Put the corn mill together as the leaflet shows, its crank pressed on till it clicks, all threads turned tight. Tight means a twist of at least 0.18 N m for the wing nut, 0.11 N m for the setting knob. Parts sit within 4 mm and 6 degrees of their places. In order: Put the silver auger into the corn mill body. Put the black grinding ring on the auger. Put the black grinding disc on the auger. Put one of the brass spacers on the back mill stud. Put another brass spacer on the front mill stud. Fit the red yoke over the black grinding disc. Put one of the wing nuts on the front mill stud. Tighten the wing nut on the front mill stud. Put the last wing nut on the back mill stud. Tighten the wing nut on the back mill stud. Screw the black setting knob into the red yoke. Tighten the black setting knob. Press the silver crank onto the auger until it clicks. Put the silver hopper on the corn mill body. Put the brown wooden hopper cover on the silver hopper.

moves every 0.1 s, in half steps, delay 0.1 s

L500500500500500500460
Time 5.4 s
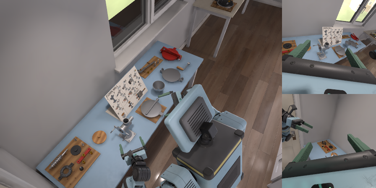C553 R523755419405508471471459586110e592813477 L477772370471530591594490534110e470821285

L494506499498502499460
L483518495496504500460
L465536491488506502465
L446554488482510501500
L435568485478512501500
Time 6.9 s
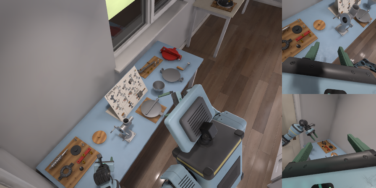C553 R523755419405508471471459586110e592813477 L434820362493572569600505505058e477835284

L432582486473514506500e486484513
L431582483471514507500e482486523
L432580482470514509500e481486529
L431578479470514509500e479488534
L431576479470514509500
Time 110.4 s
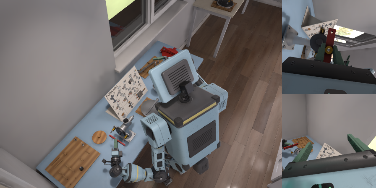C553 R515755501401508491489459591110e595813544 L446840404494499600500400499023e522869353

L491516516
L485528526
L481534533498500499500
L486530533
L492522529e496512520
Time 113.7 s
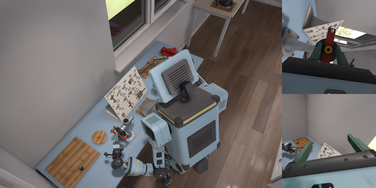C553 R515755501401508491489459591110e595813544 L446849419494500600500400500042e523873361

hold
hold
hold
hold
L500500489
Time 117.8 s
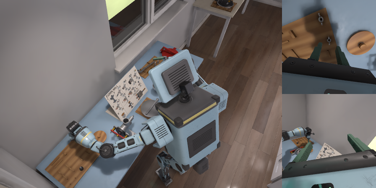C553 R515755501401508491489459591110e595813544 L372871417499600500591501542042e438821376

L501510498501488498500
L503518499501478498500
L503524499500472500500
L502530501500470500500
L500534500500470500500
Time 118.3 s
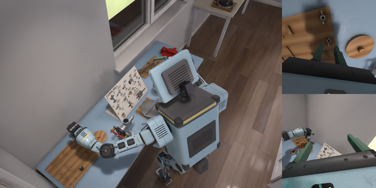C553 R515755501401508491489459591110e595813544 L373873417500600500585500552032e438823377

L500542500500478500500
L503546499500488500500
L502542501
L500534500
L500522500500500500500
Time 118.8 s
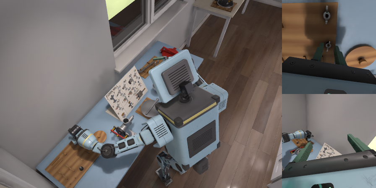C553 R515755501401508491489459591110e595813544 L373885417501600500573499568032e439827378

L500514500
L500506500
hold
hold
L500500500500500500468
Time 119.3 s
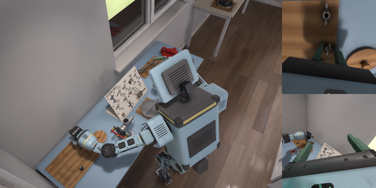C553 R515755501401508491489459591110e595813544 L373888417501600500573499568032e440828379

hold
hold
hold
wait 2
L500492500
L500480500
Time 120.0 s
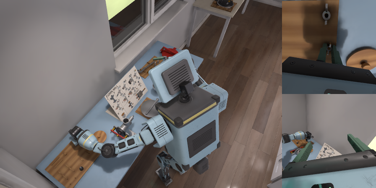C553 R515755501401508491489459591110e595813544 L373888417501600500573499568016e440828379

L502464501502500501500e500492489
L506452502504502500500
L512452507510508502500
L522458514516512503500
L533472519522518505500
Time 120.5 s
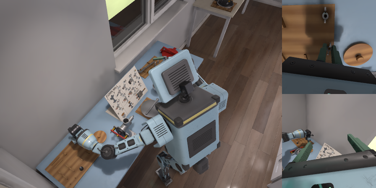C553 R515755501401508491489459591110e595813543 L374879418500600504575498566016e440825375

L540482524526522505500e522490440
L545486528528522506500e527506446
L546486530528522506500e530520454
L544484530530524506500
L545486528531524504500
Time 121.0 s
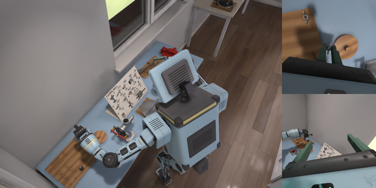C553 R515755500401508491489459591110e595813544 L384873424497596527586489549016e445824360

L545482528530524506500
L546482529528524506500
L544482530528524506500
L544482530528524506500
L544484530527524507500
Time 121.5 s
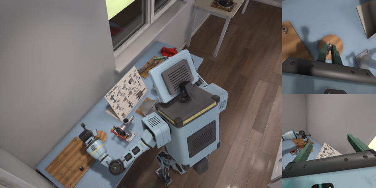C553 R515755500401508491489459591110e595813544 L397868431500586552596485525016e454835354

L546482530527524507500
L545482528528524506500
L541484526526522505500e527538509
L531488520520518504500
L520492513514512504500
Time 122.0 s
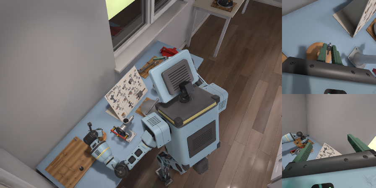C553 R515755501401508491489459591110e595813544 L408863439509570570599488500016e462845354

L510496507
L503498503503502499500
hold
L500500500500500500500
hold
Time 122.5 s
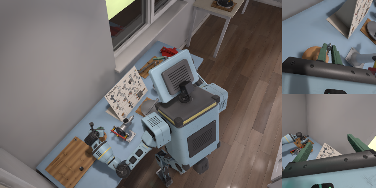C553 R515755501401508491489459591110e595813543 L411862440512566574599489493016e464847355

hold
B493504506
B481510516
B467516528
B456521536
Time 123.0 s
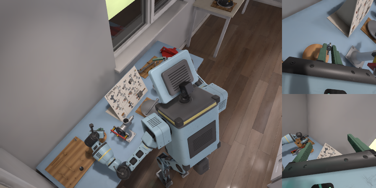C553 R514755498401508489487460591110e593813540 L411862435510566574599489496016e465847349

B450524541
B450524542
B455522538
B465517530
B477511520
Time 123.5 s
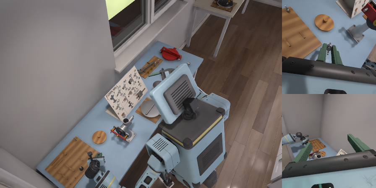C553 R508755458403508475474459588110e580813514 L415862382500566575599489510016e481848306

hold
hold
hold
hold
hold
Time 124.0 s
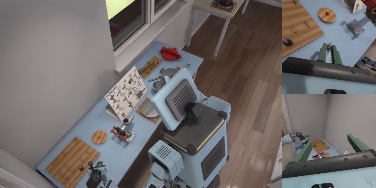C553 R507755451404508472471460587110e577813508 L417862371497566575599489513016e486847297

hold
hold
hold
hold
hold
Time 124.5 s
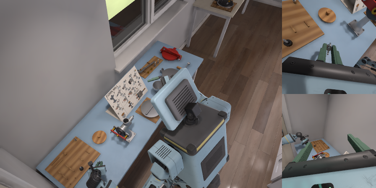C553 R507755450404508472471459587110e577813508 L417862371497566575599489513016e486847297

L506498502504504502500
L513494510507508503500
L523490518514514508500
L531486524519518510500
L536484528524522510500
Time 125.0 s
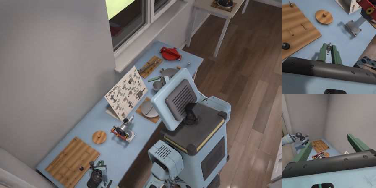C553 R507755450404508472471459587110e577813508 L420861373499562579599492507016e487849297

L535484530524524510500
L537486531524524510500
L537486531525524513500
L534484532525522513500
L534484532525522513500
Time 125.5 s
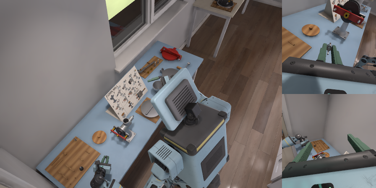C553 R507755450404508472471459587110e577813508 L429858379510546588599502487016e491856302

L535486530524524510500
L535486530524524510500
L533486529525522513500
L534488528525522513500
L534488528525524513500e499522537
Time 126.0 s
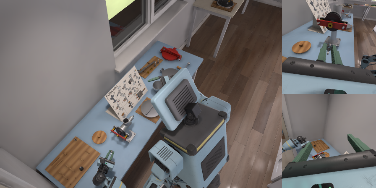C553 R507755450404508472471459587110e577813508 L438854388526527593593518469016e492862309

L534490528523524512500e499520539
L534490528523524512500
L534490528523524512500
L530492526523522512500
L527492523522520509500
